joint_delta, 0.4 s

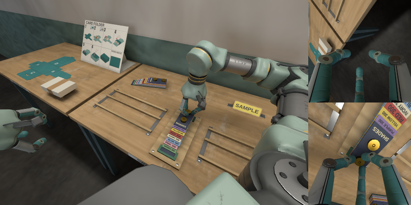R joints 85 77 -74 125 -128 124 153, 358 -385 62, 0 0 -100, 85 52 0, 22, tips 0 -19 145, 19 2 145, -13 15 146. L joints -47 141 54 130 -117 57 -90, 482 129 140, 50 -23 -84, -86 -23 -45, 50, tips 0 33 147, 29 -16 147, -28 -17 146. Torso joints 224. Base. Camera 96 -46 467, 63 -40 -67, -53 -85 0

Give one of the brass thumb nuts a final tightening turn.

R542485490533520525264515t500492501i505510501m491499501 L500500500500500500500501t500501500i500500500m500499500 B500500500
